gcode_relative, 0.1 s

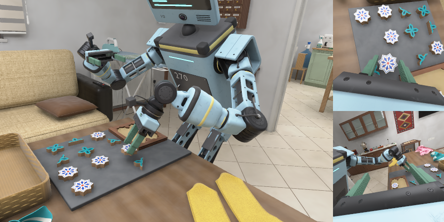R 506 -79 283, -8 99 -7, 100 7 -6, 110. L 620 249 68, 49 -21 -85, -39 -92 0, 56. Base. Camera 976 820 442, -62 -70 -35, -76 65 6

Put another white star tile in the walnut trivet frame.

T2 G91 G1 X-21.5 Y-11.1 Z0.3 A0.0 B-0.3 C-3.0 S52.6
